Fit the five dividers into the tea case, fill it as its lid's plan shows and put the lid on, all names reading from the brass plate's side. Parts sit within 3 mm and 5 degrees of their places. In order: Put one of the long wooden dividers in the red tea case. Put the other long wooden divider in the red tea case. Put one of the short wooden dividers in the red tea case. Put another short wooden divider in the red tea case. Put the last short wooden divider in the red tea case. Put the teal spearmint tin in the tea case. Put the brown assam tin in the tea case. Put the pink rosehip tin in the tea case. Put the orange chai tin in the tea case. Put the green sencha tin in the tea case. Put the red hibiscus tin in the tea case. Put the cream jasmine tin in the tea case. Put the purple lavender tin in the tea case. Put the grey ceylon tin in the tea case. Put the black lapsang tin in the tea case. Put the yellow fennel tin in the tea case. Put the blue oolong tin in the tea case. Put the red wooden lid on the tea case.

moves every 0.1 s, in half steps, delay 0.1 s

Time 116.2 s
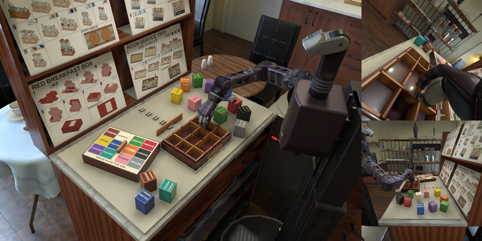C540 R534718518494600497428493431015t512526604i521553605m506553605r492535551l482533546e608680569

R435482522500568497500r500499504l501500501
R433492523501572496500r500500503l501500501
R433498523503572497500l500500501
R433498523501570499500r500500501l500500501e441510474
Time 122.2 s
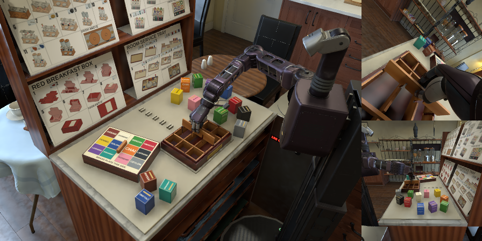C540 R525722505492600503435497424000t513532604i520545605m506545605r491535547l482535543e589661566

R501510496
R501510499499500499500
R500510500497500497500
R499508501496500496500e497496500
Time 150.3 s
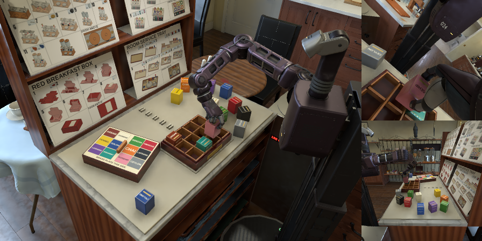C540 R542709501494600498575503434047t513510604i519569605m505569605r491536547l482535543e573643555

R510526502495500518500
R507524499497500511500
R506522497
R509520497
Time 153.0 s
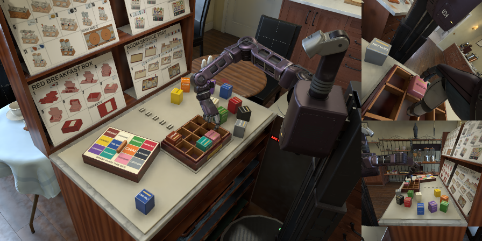C540 R538715518495600497549500413068t513499605i520580606m506579605r491535551l482533547e582648563

R474498611497568508500l500500501
R475500610498568510500r500499503l501500501
R475500613500570511500l501500501e565506527
R475500613501570510500e552504519
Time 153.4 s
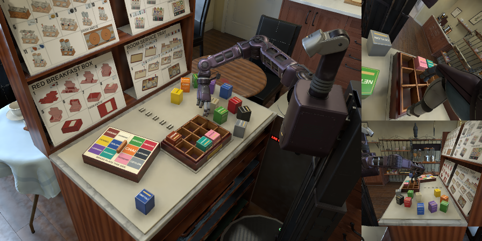C540 R532715542487599500500500400068t513499605i520580606m506580605r491533554l482533549e596650570

R474498611503568509500r500500501l500500501e541504513
R474500611504570510500e537510512
R473500610507570510500e531512509
R473500610508568509500
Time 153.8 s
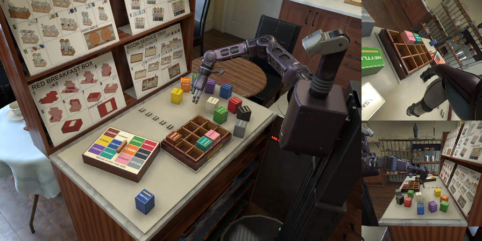C540 R526715566483598509451500413068t513499605i520580606m506580605r492533555l482533550e604652572

R473498610507568507500
R473498610507570507500
R471500608510570507500
R470500607511568506500
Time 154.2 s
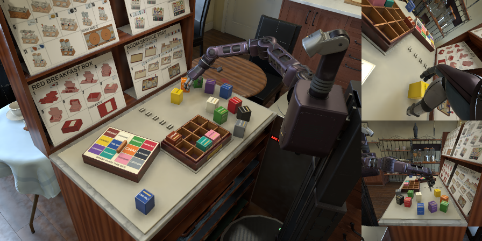C540 R520715591486597521415500447068t513499605i520580606m506580605r492533555l482533550e604653572

R470500607513566504500
R472502594511560503500
R475504580510552502500
R481510558508538500500
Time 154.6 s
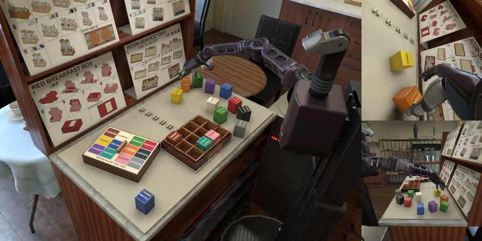C540 R515716612496595531401500489068t513499605i520580606m506580605r492533555l482533550e593654569

R487514532506524500500
R494510511
R497502500
R500498497503500500500
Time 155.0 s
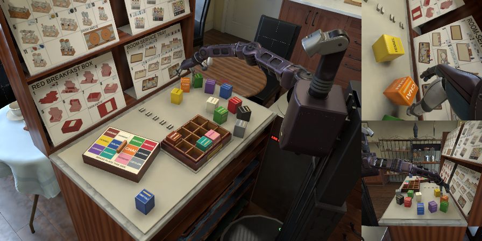C540 R514718617500594533400500500068t513499605i520580606m506580605r492533555l482533550e588657566

hold
hold
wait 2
R501496496
R500496494
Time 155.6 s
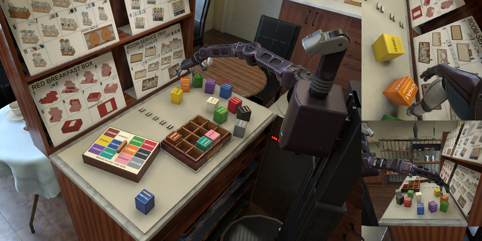C540 R513718617500594534400500500068t513499605i520580606m506580605r492533555l482533550e588657566

hold
hold
hold
R501512496
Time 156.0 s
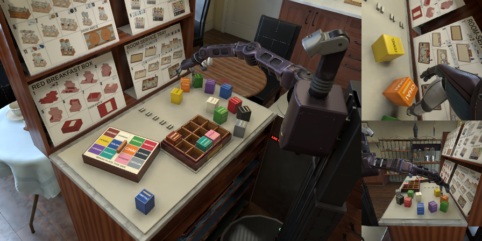C540 R513718617500594534400500500068t513499605i520580606m506580605r492533555l482533550e588657566

R502528493500502500500
R500538494
R501542496t500505500i500495500m500494500
R501536496t500511500i500489500m500488500
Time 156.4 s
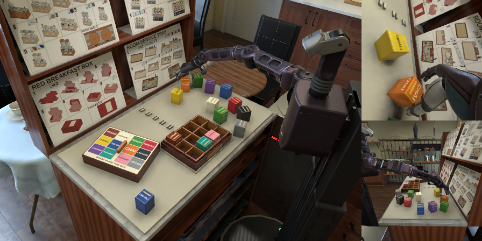C540 R513725617500594534400500501066t513500605i519578606m506578606r492533555l482533550e586662565

R503526497t500511500i500489500m500488500
R503512497t500509500i500491500m500495500
Rt500499500i500501500
Rt501506500i500498500m500496499r500501499
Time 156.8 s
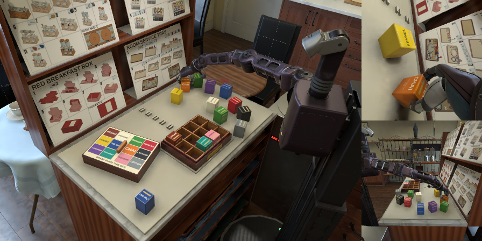C540 R513729617500594534400500501048t513509605i520569606m506569605r492534554l482533549e585665564

Rt501515498i500493499m500491498r500500498l500500498
Rt502521497i499489499m499489498r500500497l501500498
Rt501520497m499489498
R501498496t501522496i499488498m500487497r500500498l501500498
Rr500500498
R501494496r500500498l500500498
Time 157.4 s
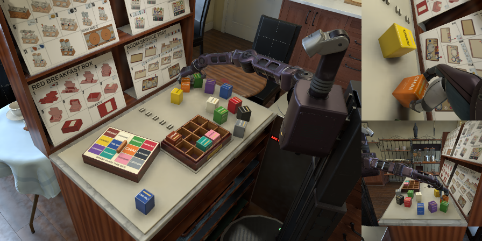C540 R513729617500594534400500501047t513509605i519568605m505569605r492533552l482533547e585665564

R501478496
R501458496r500500498l500500498
R503428494
R504408487500496500500
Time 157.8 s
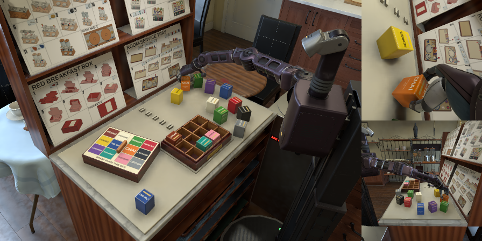C540 R513724617501594534400500500047t513509604i520568605m506568605r492533550l482533545e587659566

R511408454500482500500i499490499r500501498l500501499
R516424415500466500500
R522452387500458500500
R523478375500454500500
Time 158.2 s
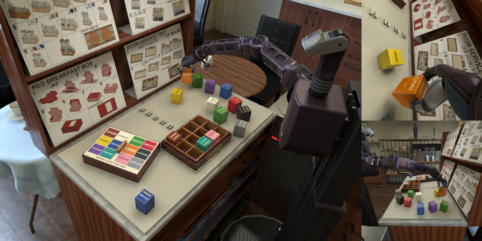C540 R515707605495594534401500484047t513509604i519568605m506568605r492534548l482534544e601647571

R522494370497456500500e559508515
R522498370497458500500r500501499l500501499e546512511
R522500370499462499500e534504506
R522498370499464499500e520500503
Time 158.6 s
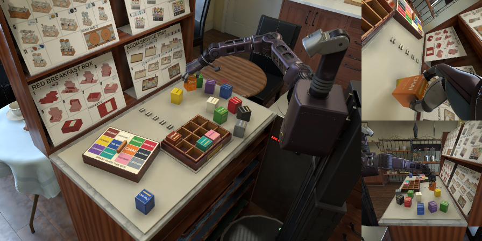C540 R519705579484594531411500455047t513509604i519568605m506568605r492535547l482535543e611648574

R521500369499466499500e510500502
R521500372497470500500e503496500
R521500372497474500500e493494498
R522500370499478499500e483492497
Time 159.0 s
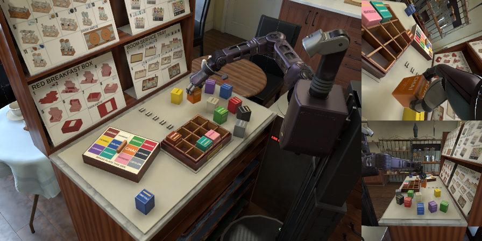C540 R524705553478594527423500436047t513509604i519568605m506568605r492535547l482535543e611647574

R521502369499482499500e469492494
R521500372500484500500
R519502379500488500500
R517504389499492499500
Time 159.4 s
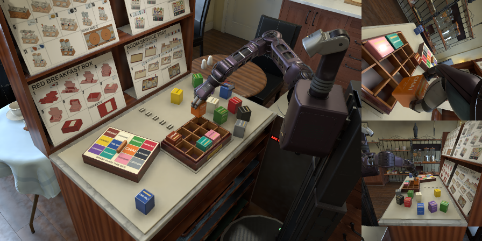C540 R528705526475594524432500427047t513509604i519568605m506568605r492535547l482535543e603645572

R513506415
R508506442497496500500
R505504470499498501500
R504502490
